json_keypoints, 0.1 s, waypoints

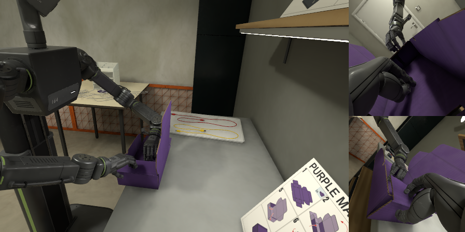R 413 -142 895, 24 36 -90, 40 81 43, 38, tips 13 17 104, 17 67 105, 3 69 105, -10 67 102, -23 69 92. L 453 23 832, -1 -47 -88, 7 88 -47, 0, tips 12 -41 98, 22 -40 105, 3 -41 103, -10 -42 102, -23 -44 92. Base. Camera 655 -718 1392, -10 91 -40, 99 12 3
{"right": {"points": [384.0, -185.1, 1003.3, 401.4, -166.0, 882.6, 424.8, -118.9, 907.4], "thumb": [13.0, 17.4, 104.4], "index": [17.4, 67.5, 105.3], "middle": [3.1, 68.9, 105.2], "ring": [-10.4, 66.6, 102.3], "little": [-22.7, 68.6, 91.6]}, "left": {"points": [454.2, 80.2, 937.5, 453.4, 32.2, 827.1, 452.0, 14.6, 836.6], "thumb": [11.8, -40.9, 98.4], "index": [21.6, -40.3, 105.0], "middle": [2.9, -40.5, 103.1], "ring": [-10.4, -42.0, 102.2], "little": [-23.2, -43.8, 91.9]}, "base": [0.0, 0.0, 0.000]}

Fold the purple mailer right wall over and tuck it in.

{"right": {"points": [396.1, -197.6, 995.5, 414.3, -163.6, 879.6, 424.4, -125.0, 901.4], "thumb": [13.6, 19.5, 103.3], "index": [17.4, 61.4, 104.8], "middle": [3.1, 64.2, 104.6], "ring": [-10.4, 67.2, 102.2], "little": [-22.7, 68.5, 91.6]}, "left": {"points": [455.3, 80.2, 928.0, 452.0, 31.6, 817.9, 450.8, 14.1, 827.4], "thumb": [6.8, -37.8, 99.1], "index": [22.1, -41.6, 105.1], "middle": [3.3, -40.8, 104.9]}, "base": [-0.1, 0.0, 0.000]}
